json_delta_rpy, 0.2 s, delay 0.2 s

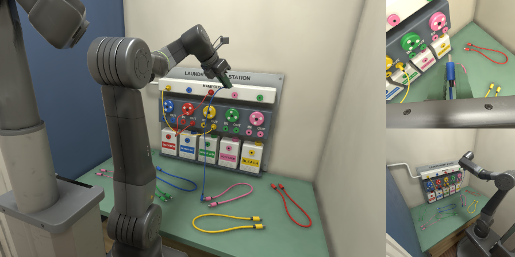R 525 -134 534, 55 -43 -72, -62 -78 0, 11. Base. Camera -345 -300 663, 89 31 -35, 34 -94 4

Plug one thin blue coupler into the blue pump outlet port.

{"arm": {"position": {"x": 0.0, "y": 48.3, "z": -24.7}, "rotation": {"roll": 0.1, "pitch": -0.1, "yaw": 4.6}, "grip": 0.00}}
